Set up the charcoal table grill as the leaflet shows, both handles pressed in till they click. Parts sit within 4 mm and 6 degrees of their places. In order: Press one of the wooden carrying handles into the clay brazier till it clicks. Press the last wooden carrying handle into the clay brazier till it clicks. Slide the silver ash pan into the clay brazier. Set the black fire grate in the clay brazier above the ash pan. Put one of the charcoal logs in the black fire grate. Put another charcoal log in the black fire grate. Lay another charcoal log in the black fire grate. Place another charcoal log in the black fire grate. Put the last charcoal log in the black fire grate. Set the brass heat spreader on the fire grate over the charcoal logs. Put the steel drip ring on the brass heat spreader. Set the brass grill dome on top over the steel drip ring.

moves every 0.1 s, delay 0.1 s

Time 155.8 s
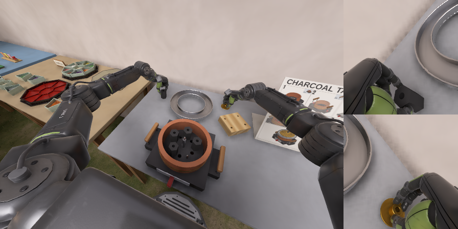C548 R586625379500600504501496600013t515534623i524563625m506559624r490540561l479540555e592562278 L486618404504600504430505428018t515477624i515432626m506456565r490458558l479459553e419567326 E523548

Rt502515495i498490497m500494498l500500498 Lt500496499m500500503l500500502
Rt501514495m500495498r500501497l500501498 Lt500496499m500500503r500500502
R500498498t501513496i498491497l500501498 Lt500497499i501504499l500501502
Rt501511497i498492498m500496499 Lt500496499m500500502r500500502
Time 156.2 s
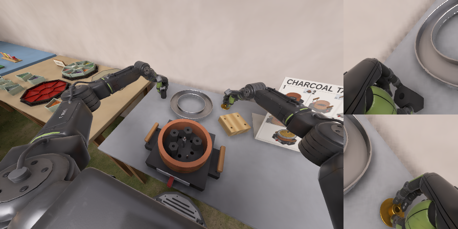C548 R586625379500600504501496600013t515533624i524563625m506559624r490541558l479540552e592562278 L486618404504600504430505428018t515477624i515432626m506457569r490459561l478460555e419567326 E523548

Rt501510497r500501499l500501499 Lt500494499i501506499r500500501
R500498498t501510497i498493498m500497499l500501499 Lt501490498i501509498m500500499r500500499l501499499
Rt501509498i499494498r499501499 Lt501486498i501514497m500500497r500500497l501499498
R500498498t501507498i499495498m500498499r499501499 Lt501487498i501513497
